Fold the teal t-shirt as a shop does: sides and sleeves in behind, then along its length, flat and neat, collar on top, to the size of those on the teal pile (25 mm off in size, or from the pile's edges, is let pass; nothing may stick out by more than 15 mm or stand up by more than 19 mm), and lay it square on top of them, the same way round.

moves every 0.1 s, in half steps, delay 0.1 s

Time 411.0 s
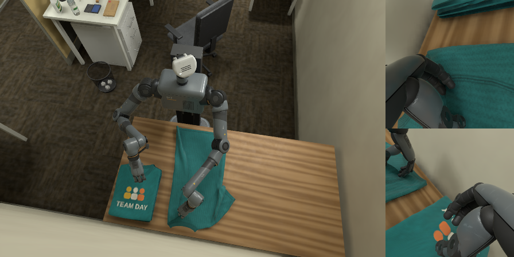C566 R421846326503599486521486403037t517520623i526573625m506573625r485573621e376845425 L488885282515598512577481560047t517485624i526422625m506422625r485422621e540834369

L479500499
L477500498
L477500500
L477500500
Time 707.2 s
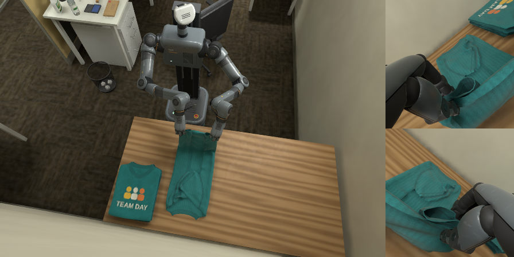C566 R482838393506600492492493401001t517537623i524554624m506555624r487550621e416825477 L529838385491599495527507596000t516465624i524449625m506448625r487452622e579832482

R497470465504500499500e509450482 L496468464503500499500
R497476473503500499500t501516494i499490496m500495498e505460487 L497476471503500499500
R498484482t501514495i499491497 L498484482503500499500
R499492491m500496498 L498492493
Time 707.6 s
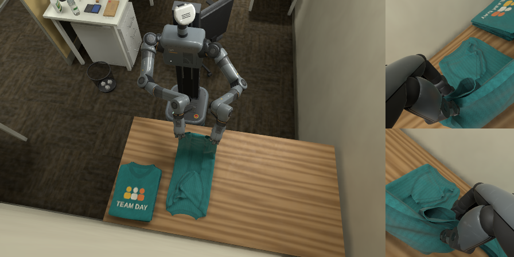C566 R481832386507600496493496400001t517538623i524555624m506555624r487550621e419816473 L529832378492600498527504596000t516465624i524449625m506448625r487452622e575826474

L501496498
Rr500499500
hold
hold
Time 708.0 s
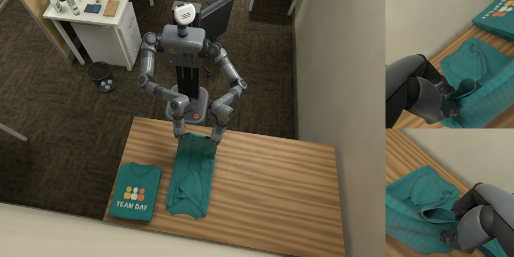C566 R481831385507600496493496400001t517537623i524554625m506555624r487549621e419815473 L529831377492600498527504596000t516465624i524449625m506448625r487452622e574825473

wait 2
B504500500
B513500500
B525500500
B537500501
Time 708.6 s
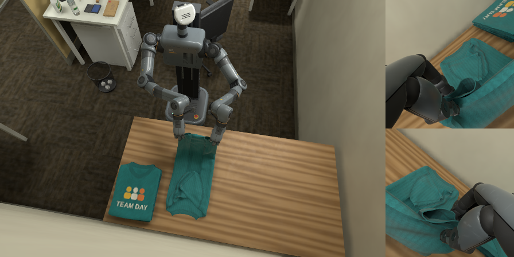C566 R481830384507600495493496400001t517537623i524554625m506555624r487549621e419815471 L528830375492600498527504596000t516465624i524449625m506448625r487452622e573826470

B548500501
B555500501
B558500501
B559500501
